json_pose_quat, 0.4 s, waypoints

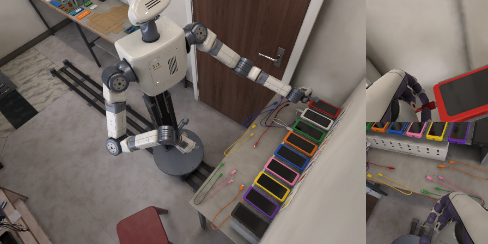R 362 -64 1061, -50 44 -74, 86 21 -46, 11, tips 17 29 107, 17 66 108, 6 43 74, -10 40 66, -22 39 60. L 543 685 920, 22 28 -93, 32 -92 -20, 0, tips 16 -38 105, 18 -60 110, 6 -45 62, -10 -43 56, -22 -42 51. Base. Camera 863 -348 2104, -49 25 -84, 59 80 -10
{"right": {"position": [0.362, -0.064, 1.061], "rotation": [0.359, -0.630, -0.689, 0.008], "gripper": 0.011, "thumb": [0.017, 0.029, 0.107], "index": [0.017, 0.066, 0.108], "middle": [0.006, 0.043, 0.074], "ring": [-0.010, 0.040, 0.066], "little": [-0.022, 0.039, 0.060]}, "left": {"position": [0.543, 0.685, 0.920], "rotation": [0.125, -0.972, -0.149, -0.134], "gripper": 0.000, "thumb": [0.016, -0.038, 0.105], "index": [0.018, -0.060, 0.110], "middle": [0.006, -0.045, 0.062], "ring": [-0.010, -0.043, 0.056], "little": [-0.022, -0.042, 0.051]}, "base": [0.000, 0.000, 0.000]}

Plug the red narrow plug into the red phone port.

{"right": {"position": [0.365, -0.064, 1.060], "rotation": [0.360, -0.629, -0.689, 0.009], "index": [0.018, 0.066, 0.108], "middle": [0.006, 0.043, 0.075], "little": [-0.021, 0.039, 0.060]}, "left": {"position": [0.555, 0.685, 0.921], "rotation": [0.139, -0.971, -0.153, -0.124], "thumb": [0.024, -0.064, 0.086], "index": [0.027, -0.028, 0.080]}}
